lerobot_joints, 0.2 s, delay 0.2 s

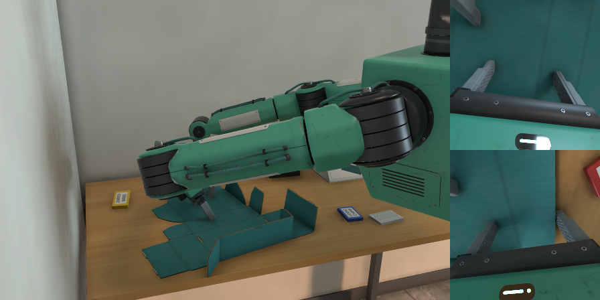R joints 76 -3 -100 32 92 -75 -35, 747 -13 15, -4 1 -100, 94 -33 -4, 100. L joints 71 30 -93 73 105 -64 -75, 638 105 18, -16 -43 -89, -94 34 0, 99. Torso joints 666. Base. Camera -216 959 649, 63 -70 -34, -75 -66 0
{"right_j1.pos": 76.3, "right_j2.pos": -3.1, "right_j3.pos": -100.0, "right_j4.pos": 32.1, "right_j5.pos": 92.1, "right_j6.pos": -75.3, "right_j7.pos": -34.9, "right_grip.pos": 91, "left_j1.pos": 71.4, "left_j2.pos": 30.1, "left_j3.pos": -93.0, "left_j4.pos": 73.4, "left_j5.pos": 105.2, "left_j6.pos": -64.0, "left_j7.pos": -74.7, "left_grip.pos": 90, "t1.pos": 665.8, "forward.pos": 0.0, "left.pos": 0.0, "turn_left.pos": 0.0}

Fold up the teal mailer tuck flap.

{"right_j1.pos": 78.8, "right_j2.pos": -2.1, "right_j3.pos": -99.9, "right_j4.pos": 34.5, "right_j5.pos": 96.5, "right_j6.pos": -79.5, "right_j7.pos": -34.1, "right_grip.pos": 91, "left_j1.pos": 70.5, "left_j2.pos": 29.7, "left_j3.pos": -93.5, "left_j4.pos": 72.8, "left_j5.pos": 104.4, "left_j6.pos": -63.1, "left_j7.pos": -74.8, "left_grip.pos": 91, "t1.pos": 663.8, "forward.pos": 0.2, "left.pos": 0.0, "turn_left.pos": 0.0}
